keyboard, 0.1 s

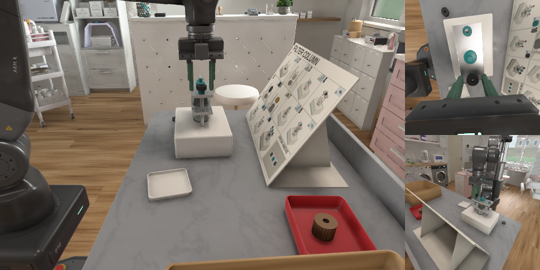R -6 219 700, 0 100 0, 100 0 5, 42. Base. Camera 413, -1 47 88, 100 2 0

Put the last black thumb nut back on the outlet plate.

> r10 w1 q1
